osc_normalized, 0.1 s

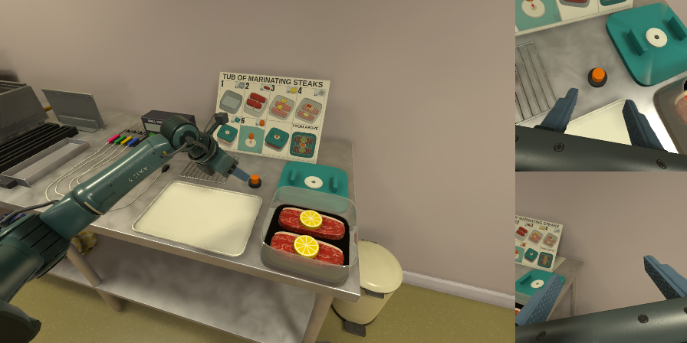R 436 -320 1188, 98 17 -13, 20 -91 36, 110. L 596 201 934, 52 -37 -77, -59 -81 -1, 61. Base. Head 14 38. Camera 113 21 1328, 77 19 -61, 25 -97 0

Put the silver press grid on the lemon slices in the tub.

[0.000, 0.000, 0.000, 0.000, 0.000, 0.000, -1.00, 0.066, 0.095, -0.025, -0.005, -0.005, 0.109, -0.11, 0.000, 0.000, 0.000, 0.000, 0.000]
